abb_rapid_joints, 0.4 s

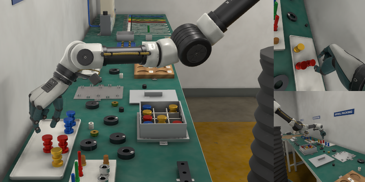R joints 36 23 56 28 -55 -34, 608 -445 84, 8 -19 -98, 97 26 3, 19, tips 15 23 124, 15 71 126, 7 43 74, -10 41 66, -21 39 59. Torso joints 434. Base. Camera 877 531 551, -47 -81 -35, -86 50 0
MoveAbsJ [35.5,23.0,56.3,28.5,-54.5,-34.4], vmax, fine, tool0;
g_MoveTo 18.6;
Set_thumb [15.1,23.5,124.1];
Set_index [15.3,70.8,125.6];
Set_middle [6.6,43.4,73.8];
Set_ring [-9.8,40.6,65.8];
Set_little [-21.2,38.9,59.4];
Set_torso [434.1];
Set_base [0.0,0.0,0.0];

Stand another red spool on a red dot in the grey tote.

MoveAbsJ [35.1,22.9,55.7,28.7,-53.6,-34.8], vmax, fine, tool0;
g_MoveTo 22.0;
Set_thumb [15.1,19.5,124.1];
Set_index [15.3,73.8,125.6];
Set_middle [6.6,43.3,73.5];
Set_ring [-9.8,40.7,65.4];
Set_little [-20.9,38.8,59.3];
Set_base [-0.1,-0.1,0.0];
